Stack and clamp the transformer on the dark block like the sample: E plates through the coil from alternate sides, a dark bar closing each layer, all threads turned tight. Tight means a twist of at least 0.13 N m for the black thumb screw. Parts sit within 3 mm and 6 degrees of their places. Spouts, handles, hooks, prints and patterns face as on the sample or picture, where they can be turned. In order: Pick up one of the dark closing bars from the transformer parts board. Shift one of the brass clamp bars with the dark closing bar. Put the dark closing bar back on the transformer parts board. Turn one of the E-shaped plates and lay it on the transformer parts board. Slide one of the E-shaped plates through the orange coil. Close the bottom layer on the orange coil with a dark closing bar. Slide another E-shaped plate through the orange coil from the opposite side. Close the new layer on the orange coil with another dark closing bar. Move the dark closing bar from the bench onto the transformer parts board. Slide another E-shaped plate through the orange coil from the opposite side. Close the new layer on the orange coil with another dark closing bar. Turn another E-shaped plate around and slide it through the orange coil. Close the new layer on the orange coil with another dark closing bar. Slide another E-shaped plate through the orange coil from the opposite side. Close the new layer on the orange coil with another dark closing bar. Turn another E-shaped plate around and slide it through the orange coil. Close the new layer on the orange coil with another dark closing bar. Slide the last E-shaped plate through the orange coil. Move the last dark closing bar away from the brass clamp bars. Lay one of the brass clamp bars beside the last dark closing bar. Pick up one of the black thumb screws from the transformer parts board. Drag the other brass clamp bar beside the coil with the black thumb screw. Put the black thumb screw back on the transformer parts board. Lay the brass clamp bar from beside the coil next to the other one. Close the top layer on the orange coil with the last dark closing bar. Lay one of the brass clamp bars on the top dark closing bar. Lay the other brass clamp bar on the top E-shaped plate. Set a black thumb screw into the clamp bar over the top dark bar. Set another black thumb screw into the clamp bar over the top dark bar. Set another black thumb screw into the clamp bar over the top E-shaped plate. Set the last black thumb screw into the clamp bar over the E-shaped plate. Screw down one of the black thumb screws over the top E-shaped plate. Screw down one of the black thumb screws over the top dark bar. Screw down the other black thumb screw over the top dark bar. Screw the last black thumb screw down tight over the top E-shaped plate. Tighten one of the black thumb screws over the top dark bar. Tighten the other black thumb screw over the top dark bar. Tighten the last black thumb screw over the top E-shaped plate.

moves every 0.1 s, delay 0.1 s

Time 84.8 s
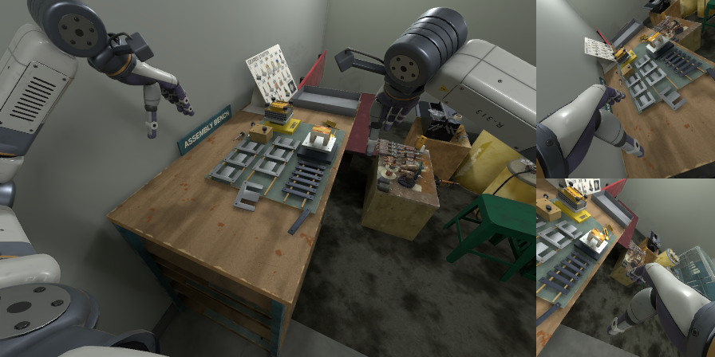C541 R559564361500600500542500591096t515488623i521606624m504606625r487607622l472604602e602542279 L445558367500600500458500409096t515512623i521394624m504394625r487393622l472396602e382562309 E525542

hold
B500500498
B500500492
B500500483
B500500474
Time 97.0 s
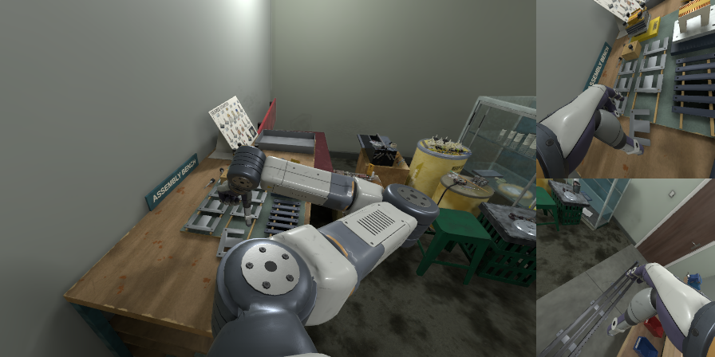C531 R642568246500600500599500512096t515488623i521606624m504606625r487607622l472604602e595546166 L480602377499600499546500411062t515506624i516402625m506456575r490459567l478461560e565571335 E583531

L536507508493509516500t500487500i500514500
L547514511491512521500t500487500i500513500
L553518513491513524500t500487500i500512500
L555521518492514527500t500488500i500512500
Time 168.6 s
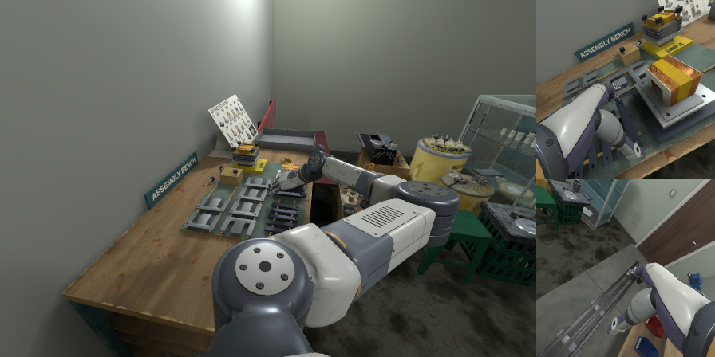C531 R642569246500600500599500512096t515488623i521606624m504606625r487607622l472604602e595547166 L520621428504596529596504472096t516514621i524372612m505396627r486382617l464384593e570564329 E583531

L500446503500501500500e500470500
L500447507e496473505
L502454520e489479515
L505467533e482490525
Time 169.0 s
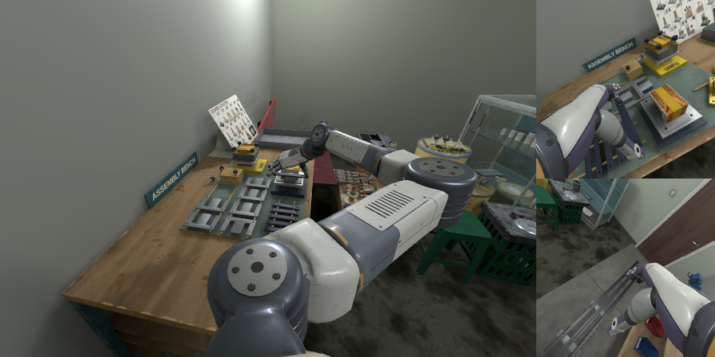C531 R642569246500600500599500512096t515488623i521606624m504606625r487607622l472604602e595547166 L520599430505596529596504471096t516514621i524372612m505396627r486382617l464384593e570551330 E583531

L507482546e473500536
L507495553e465504540
L507501550
L506501545
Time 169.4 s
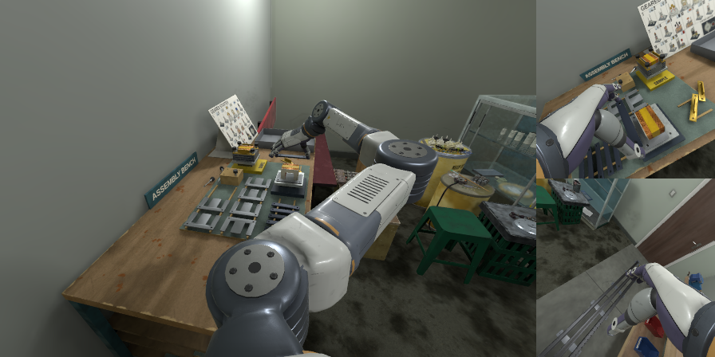C531 R642569246500600500599500512096t515488623i521606624m504606625r487607622l472604602e595547166 L523590447504596529596504471096t516514621i524372612m505396627r486382617l464384593e559550343 E583531

L506507539
L504523531501501499500
L504538522
L503543511
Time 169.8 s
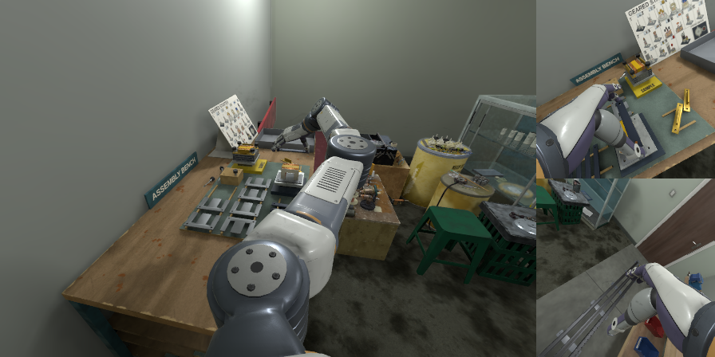C531 R642569246500600500599500512096t515488623i521606624m504606625r487607622l472604602e595547166 L525594463504596529596505471096t516514621i524372612m505396627r486382617l464384593e540554359 E583531

L501539503
L501532499
L501525498
L500517498
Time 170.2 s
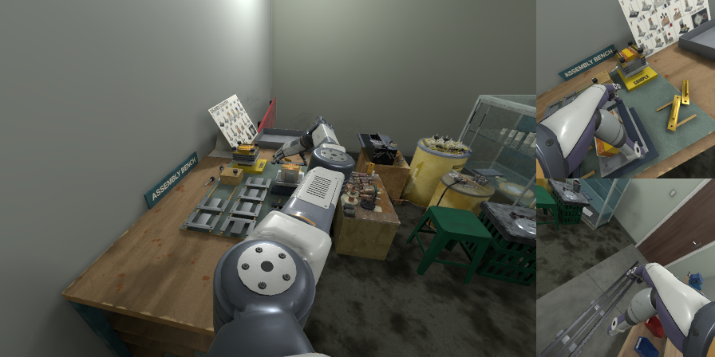C531 R642569246500600500599500512096t515488623i521606624m504606625r487607622l472604602e595547166 L526610466505595529596504471096t516514621i524372612m505396627r486382617l464384593e534563362 E583531

L500510499
L500505499
L500502500
hold
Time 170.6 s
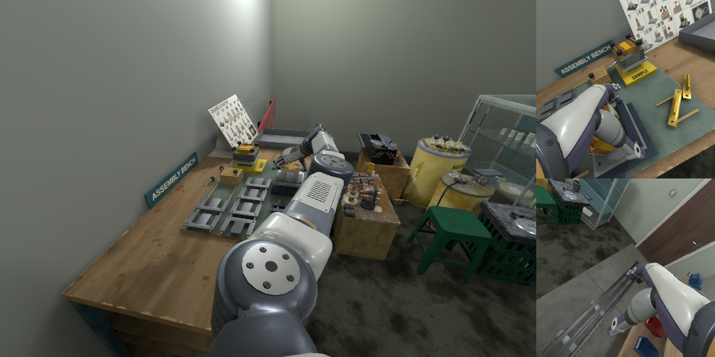C531 R642569246500600500599500512096t515488623i521606624m504606625r487607622l472604602e595547166 L526616466505595529595504470096t516514621i524372612m505396627r486382617l464384593e534566361 E583531

hold
hold
hold
L500500498501500501500e509499495
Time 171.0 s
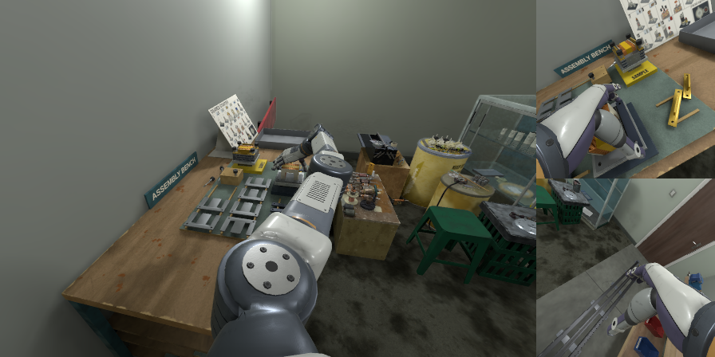C531 R642569246500600500599500512096t515488623i521606624m504606625r487607622l472604602e595547166 L526616466505595529595504471096t516514621i524372612m505396627r486382617l464384593e534566361 E583531

L500502496
L500504496501500501500
L499504497
L499503498
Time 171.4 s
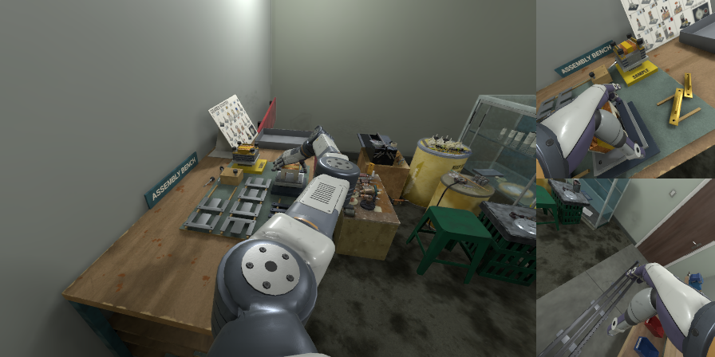C531 R642569246500600500599500512096t515488623i521606624m504606625r487607622l472604602e595547166 L526617465504595531595506471096t516514621i524372612m505396627r486382617l464384593e538567360 E583531

L500502498
hold
hold
hold
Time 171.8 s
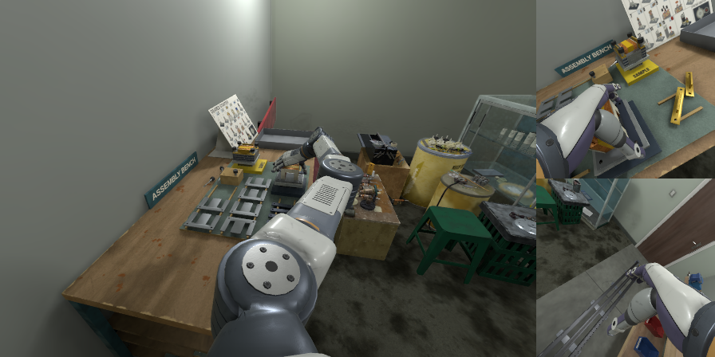C531 R642569246500600500599500512096t515488623i521606624m504606625r487607622l472604602e595547166 L526618464504595531595506470096t516514621i524372612m505396627r486382617l464383593e539568358 E583531

hold
hold
hold
hold
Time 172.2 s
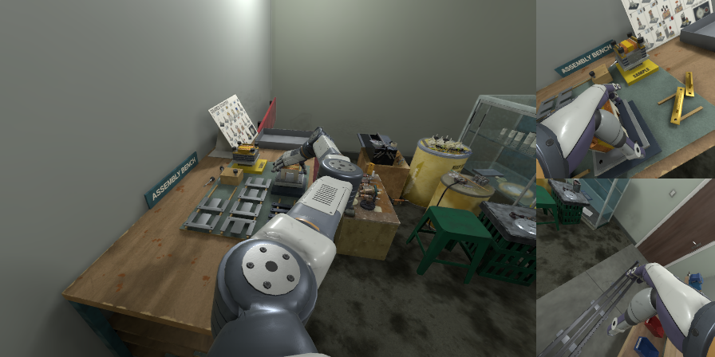C531 R642569246500600500599500512096t515488623i521606624m504606625r487607622l472604602e595547166 L526618464504595531595506470096t516514621i524372612m505396627r486382617l464383593e539568359 E583531

hold
Lt501500500m500491498r500506502l498498498
Lt499500500l496498498
Lt499500500m500491498l495499498
Lt500501500m500495499l497498498
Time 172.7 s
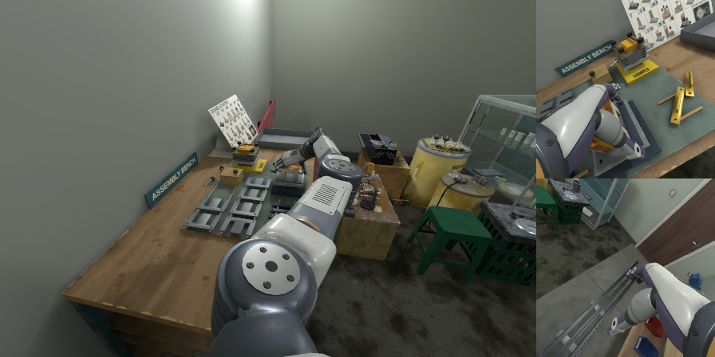C531 R642569246500600500599500512096t515488623i521606624m504606625r487607622l472604602e595547166 L526618464504595531595506470096t516514621i524372612m504388626r487387619l461382591e539568359 E583531

Lm500499500l500498498
Lm500501501l503497497
Lt500499500m500502501l502497497
Lt500499500m500501500l501498497
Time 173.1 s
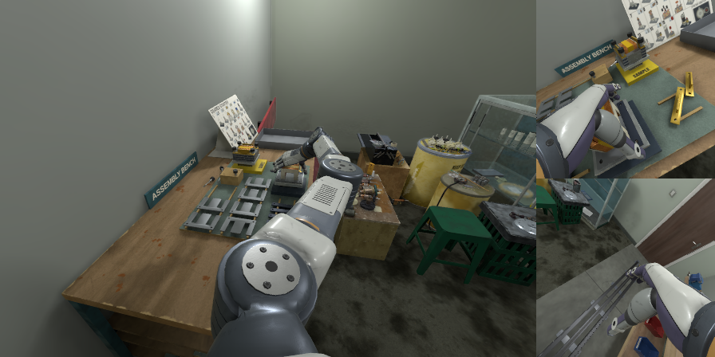C531 R642569246500600500599500512096t515488623i521606624m504606625r487607622l472604602e595547166 L526618464504595531595506471096t517515621i524372612m504386626r487387619l462380590e539568359 E583531

Lm500500499l500498497
Ll500498497
hold
hold
Ll500499499
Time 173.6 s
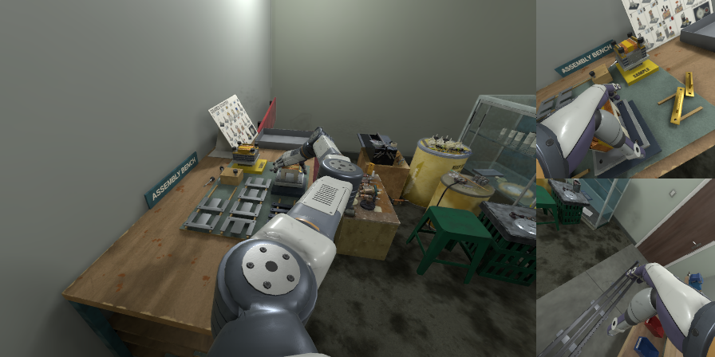C531 R642569246500600500599500512096t515488623i521606624m504606625r487607622l472604602e595547166 L526618464504595531595506471096t517514621i524372612m504387625r487387619l462377585e539568358 E583531

hold
L500500501
hold
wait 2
L501500499
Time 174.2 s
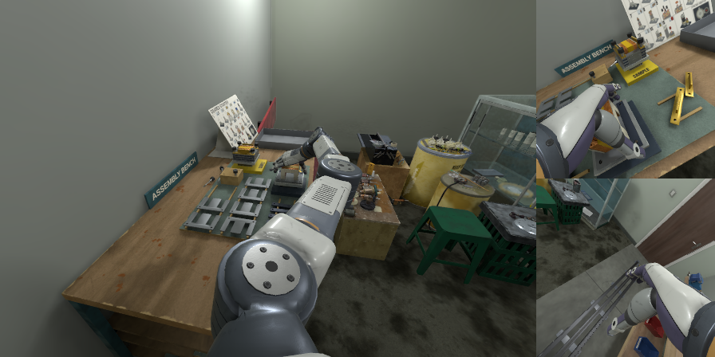C531 R642569246500600500599500512096t515488623i521606624m504606625r487607622l472604602e595547166 L526618464504595531595506471096t517515621i524372612m504387625r487387619l462376585e539568359 E583531

L502498499
L502491500
L501484500
L500483500
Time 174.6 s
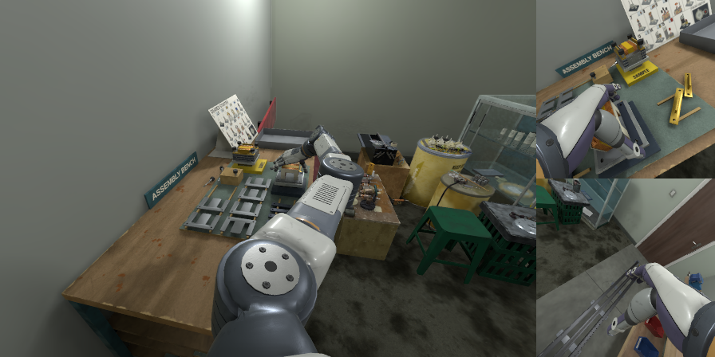C531 R642569246500600500599500512096t515488623i521606624m504606625r487607622l472604602e595547166 L526615464504595531595506471096t516514621i524372612m504387625r487387619l462376585e539567358 E583531

L500486500
L500491500
hold
hold
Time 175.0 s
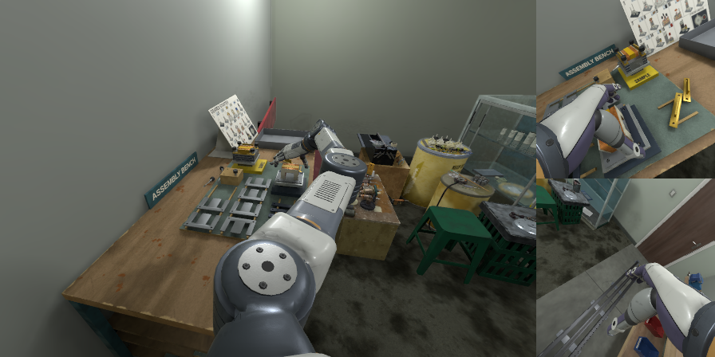C531 R642569246500600500599500512096t515488623i521606624m504606625r487607622l472604602e595547166 L526610464504595531595506471096t516514621i524372612m504387625r487387619l462376585e540564358 E583531

hold
L498491497t499499501i497531513m500512500r501514502l510508509
L494480492t499497502
L489470483t499497502e527479485
L485465476499501500500t499492502m499506500r500505501l503509508
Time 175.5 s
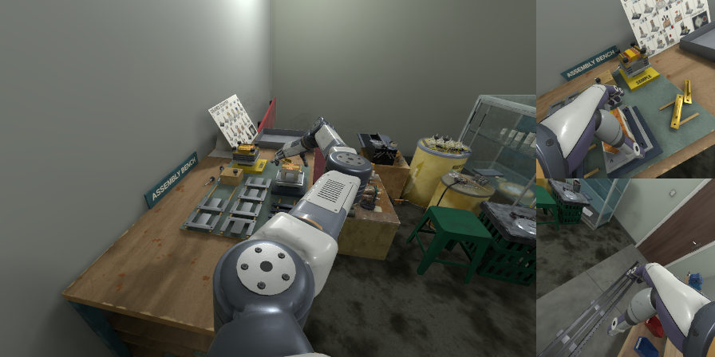C531 R642569246500600500599500512096t515488623i521606624m504606625r487607622l472604602e595547166 L525606462504595531595506470096t516514622i522396624m505396625r487398621l469382591e544562356 E583531

L481462471t500497501m499501501l501513510
L478461469499501500500t500496501i500504500m500502500l501517511
L477461467t500502500i500501500m500503500l500504503e520468478
L476465465499501500500t500498500i500501500l500505503
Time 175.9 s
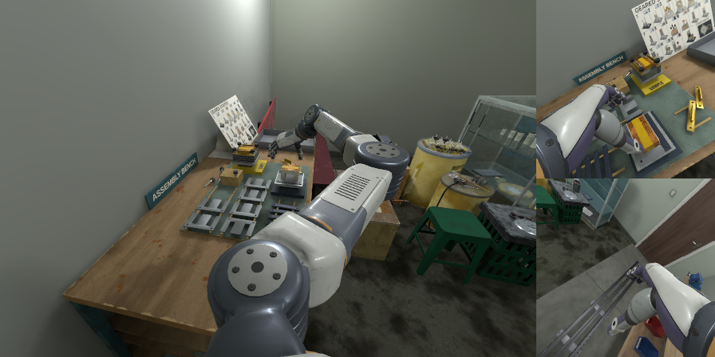C531 R642570246500600500599500512096t515488623i521606624m504606625r487607622l472604602e595547166 L518592451505595530595505469091t515508624i521404625m504400625r487403622l472396602e555552347 E583531

L473475460t500491502i500504501m500505500l500504502
L471487457499501500500t500495500i500499500m500501500l500501501
L470496455t500494501i500501500m500502500l500503501e513478476
L469500455499501500500t500489501i500504500m500503500e509477479
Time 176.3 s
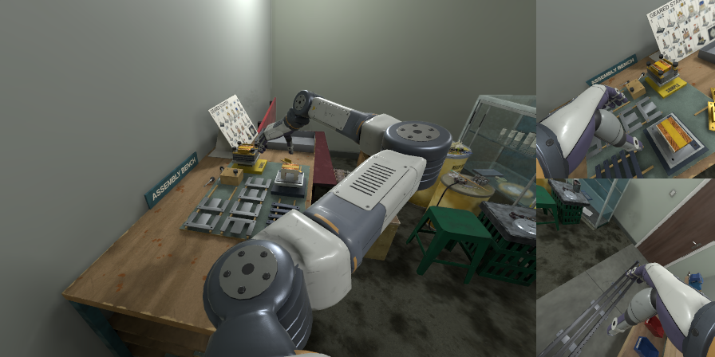C531 R642569246500600500599500512096t515488623i521606624m504606625r487607622l472604602e595547167 L507580435506596529594504467081t515502625i521407626m504405625r487403622l472401605e562539337 E583531

L470507456t500501499i500498499m500499500e506480482
L471515458498501500500e502480486
L476528465i500495500e499486493
L479539471e496489499
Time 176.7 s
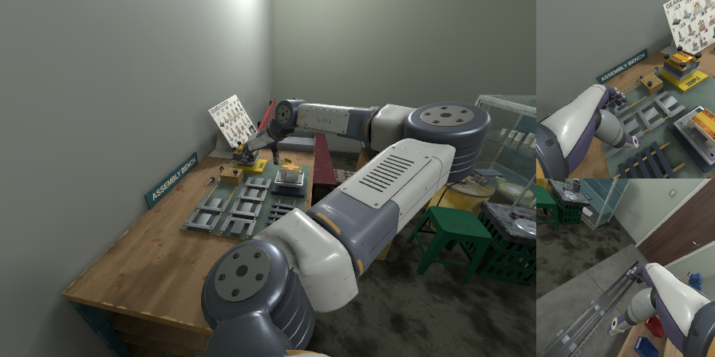C531 R642569246500600500599500512096t515488623i521606624m504606625r487607622l472604602e595547167 L494583417507596528594503466080t515500625i521405625m504405625r487403622l472403606e565530330 E583531

L483546475499501500500t500501500
L484548477
L485545478499501500500
L486541480e482491517
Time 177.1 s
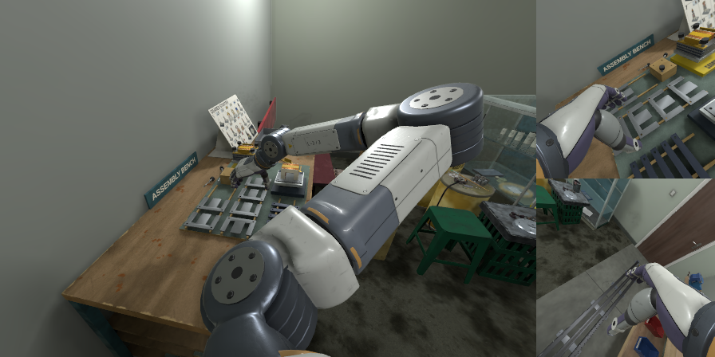C531 R642569246500600500599500512096t515488623i521606624m504606625r487607622l472604602e595547166 L486600405507596526593503464084t515503624i521403626m504404625r487403622l472403606e561524331 E583531

L488539481499501500500e496516516
L489536483e510541512
L491531486e513546508
L493525490e508538506
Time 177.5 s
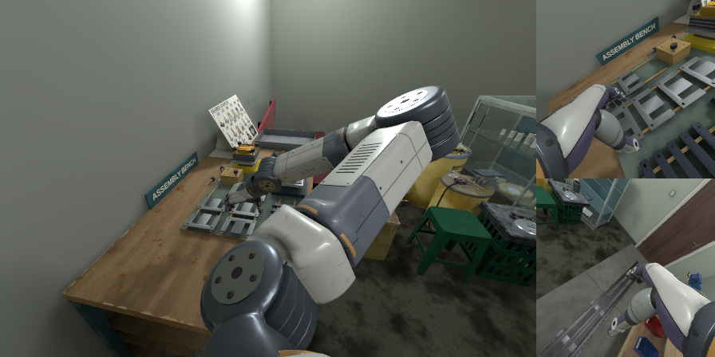C531 R642569246500600500599500512096t515488623i521606624m504606625r487607622l472604602e595547166 L481617397508597525593502463084t515503624i521403626m504404625r487403622l472403606e559530337 E583531

L494519493e505527504
L497512496e501516503
L499507499e501508501
L500503500e500504501
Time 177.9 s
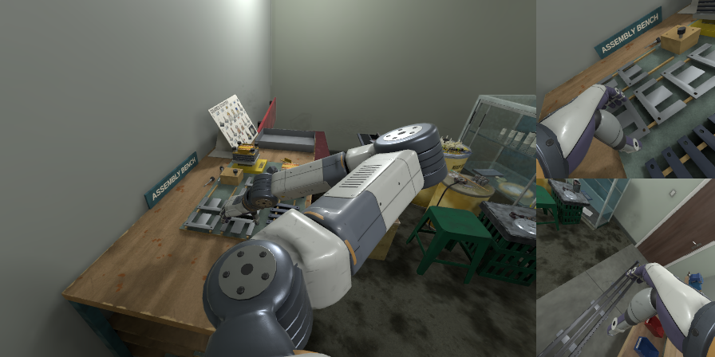C531 R642569246500600500599500512096t515488623i521606624m504606625r487607622l472604602e595547166 L479626394508596525593502463084t515503624i521403626m504404625r487403622l472403606e562542339 E583531

L500502500e501502500
hold
hold
hold
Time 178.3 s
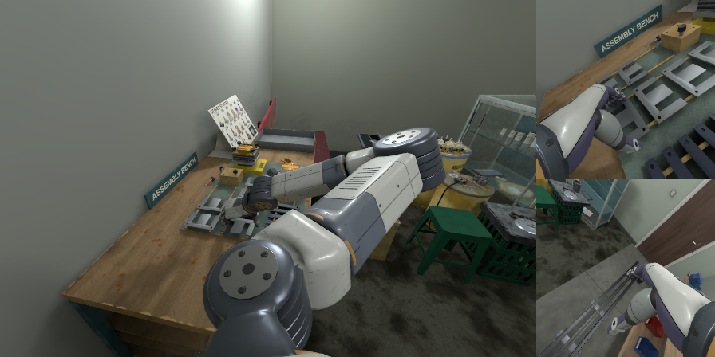C531 R642569246500600500599500512096t515488623i521606624m504606625r487607622l472604602e595547166 L479627394508596525593502463084t515503624i521403626m504404625r487403622l472403606e562543339 E583531

Lm500496500r500496500l501502501
Li500491498m500491499r500491498l499493497
Li501491498m500491499r499491498l497493497
Li501491497m500491498r499491498l496497499
Li501491497m500491498r499491497l497498499
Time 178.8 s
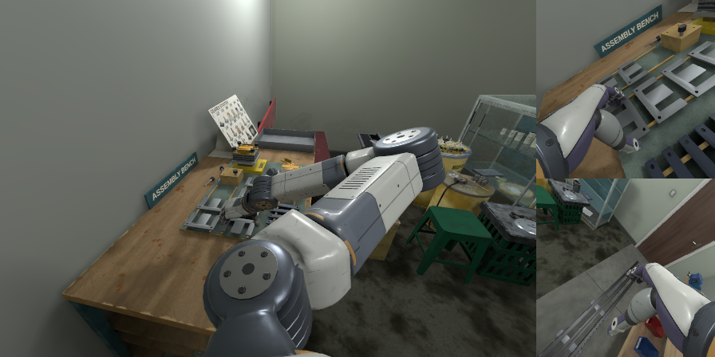C531 R642569246500600500599500512096t515488623i521606624m504606625r487607622l472604602e595547166 L479627394508596525593502463092t515503624i521397624m504396625r487396621l471398604e562543339 E583531

Li501491497m500491498r499491497l498498499
Li501491496m500492498r500491497
Li501493497m500494499r500494498l499497498
Li500496498m500496499r500495498l499497498
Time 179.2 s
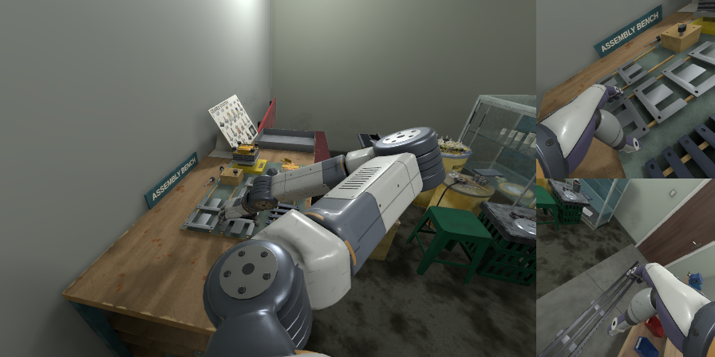C531 R642569246500600500599500512096t515488623i521606624m504606625r487607622l472604602e595547166 L479627394508596525593502463096t515503624i523385620m504386622r486385617l468396602e562543339 E583531

Li500496498m500497500r500496498
Li500496498m500497500
Li500497498r500498499l499497498
Li500497498m500497500r500498500
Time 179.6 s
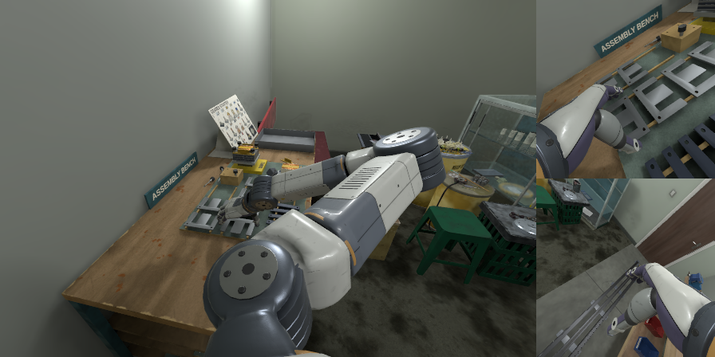C531 R642569246500600500599500512096t515488623i521606624m504606625r487607622l472604602e595547166 L479627394508596525593502463096t515503624i523381618m504381622r486379615l468394601e562543339 E583531

Li500497498m500497500
Lm500497499r500498500l499497498
Lm500497499r500498499
Lm500497499
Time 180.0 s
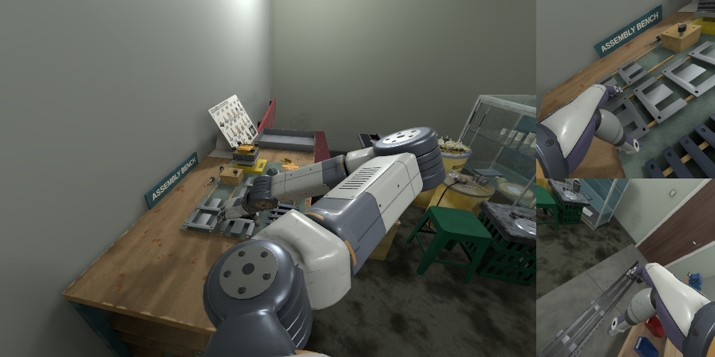C531 R642569246500600500599500512096t515488623i521606624m504606625r487607622l472604602e595547166 L479627394508596525593502463096t515503624i523381618m504377621r486377615l467391600e562543339 E583531

L500500500499501500500l499498498
L500503500
L500507500m500499500
L500509500
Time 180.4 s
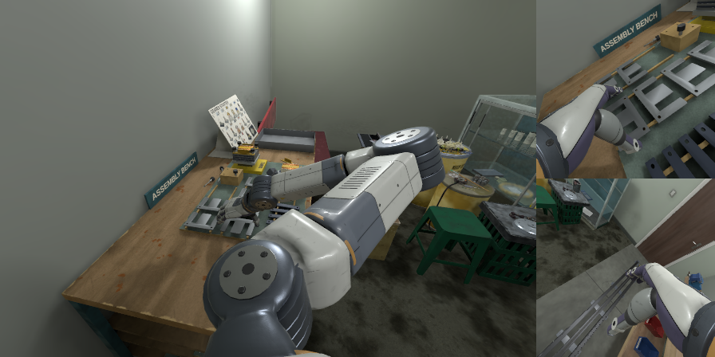C531 R642569246500600500599500512096t515488623i521606624m504606625r487607622l472604602e595547166 L479627394508597524593502462096t515503624i523380618m504374620r486375614l466390599e562543340 E583531

L500509500l500498499
L497506500
L494503501
L494501501l499498498
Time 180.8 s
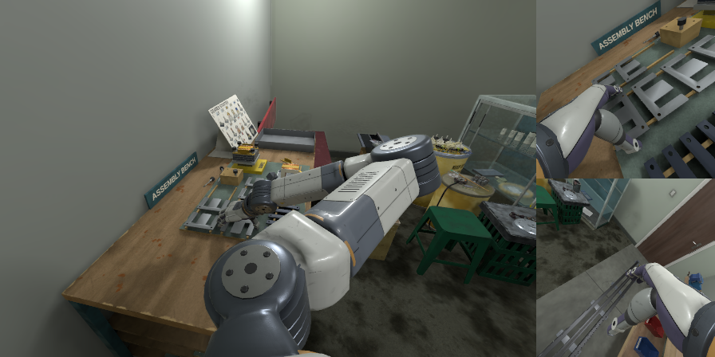C531 R642569246500600500599500512096t515488623i521606624m504606625r487607622l472604602e595547166 L478630394508597524593502462096t515503624i523380618m504373620r486375614l466390598e562547340 E583531

hold
Lr499499500
Ll499498498
Lm500506502r500506503l499497497
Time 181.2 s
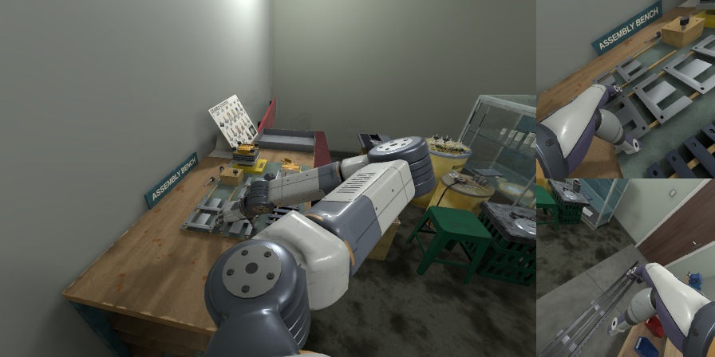C531 R642569246500600500599500512096t515488623i521606624m504606625r487607622l472604602e595547166 L477631394508597524593502462096t515503624i523380618m504373620r486375614l466388596e561548341 E583531

Lm500507503r501507504l499497497
Lm500507503r501507503l499496496
Lm500507502r501507503l499495496
Lm500507502r501507503l499496496
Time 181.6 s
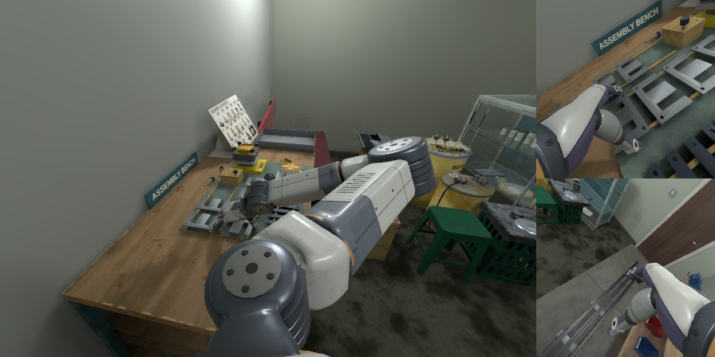C531 R642569246500600500599500512096t515488623i521606624m504606625r487607622l472604602e595547166 L477631394508597524593502462096t515503624i523380617m504381623r486382618l464384592e561548341 E583531

Lm500507502r501507503l499497497
Lm500507502r501507502l499498498
Lm500507502r500507502l499498498
Lm500507502r500507502
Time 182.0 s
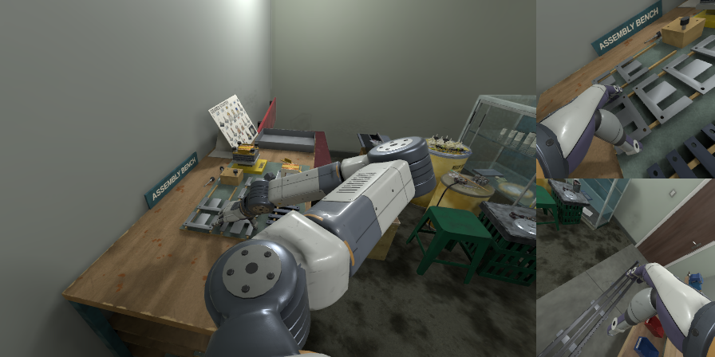C531 R642569246500600500599500512096t515488623i521606624m504606625r487607622l472604602e595547166 L477631394508597524593502462096t515506624i523380617m504386625r487389620l463380590e561548341 E583531

Lm500507502r500507502l499498498
Li500497498m500507501r501507502
Lt499494501
hold
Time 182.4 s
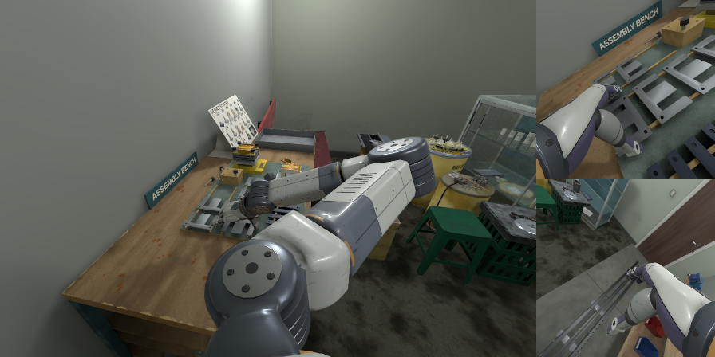C531 R642569246500600500599500512096t515488623i521606624m504606625r487607622l472604602e595547166 L477631394507597524593502462096t516509623i523380617m504390626r487393621l462378588e561548341 E583531

L500499501
L501494502
L503487504
L506479508
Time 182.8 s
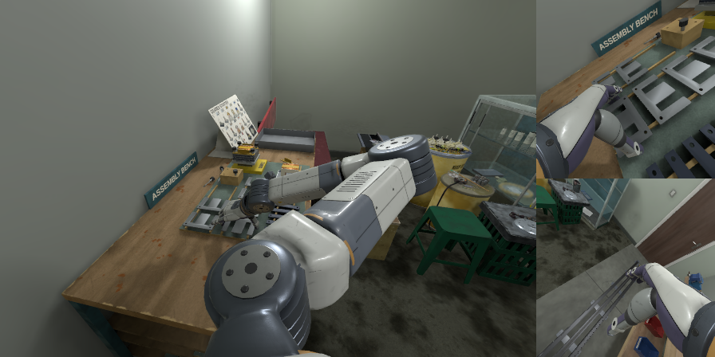C531 R642569246500600500599500512096t515488623i521606624m504606625r487607622l472604602e595547166 L477629394508597524593502462096t515509623i523379617m504390626r487394622l462378587e561547341 E583531

L510472514501500499500
L514467520502500499500
L517464524502500500500e483447492
L518462527503500500500e491462488
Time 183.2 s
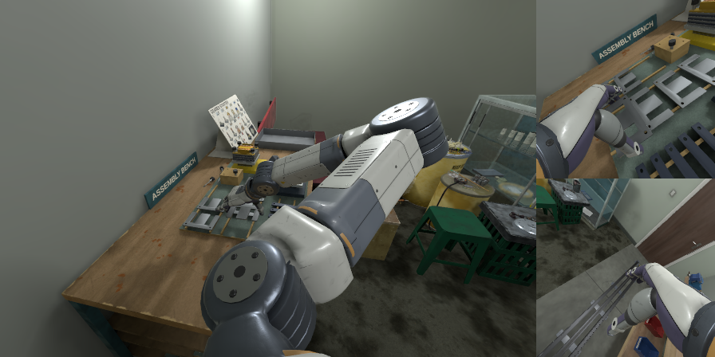C531 R642569246500600500599500512096t515488623i521606624m504606625r487607622l472604602e595547166 L482618401509596526593502462096t515509623i523379617m503390626r487394622l462378587e558531339 E583531

L518462528503500500500e507491486
L521463530503500500500
L524466532
L527476538503499499500
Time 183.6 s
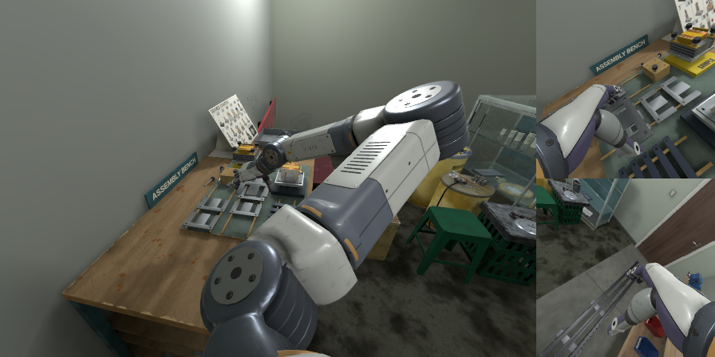C531 R642569246500600500599500512096t515488623i521606624m504606625r487607622l472604602e595547166 L490602414509595530593503462096t515509623i523379617m503390626r487394622l462378587e559525334 E583531

L528489542503499499500
L530498544503500499500
L531500545503500500500e498528513
L531500544503500500500
